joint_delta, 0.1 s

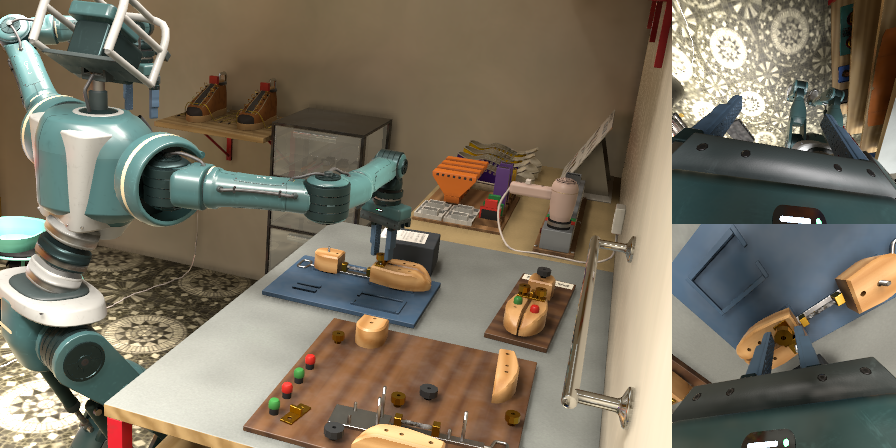R joints 91 56 -90 79 -90 91 -161, 524 -379 92, 0 0 -100, -6 100 0, 30. L joints 0 126 32 118 -44 95 -139, 301 288 316, 0 0 -100, 0 -100 0, 110. Torso joints 315. Base. Camera -756 -1481 728, 68 66 -32, 72 -69 7

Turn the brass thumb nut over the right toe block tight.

R500500500500500500499489
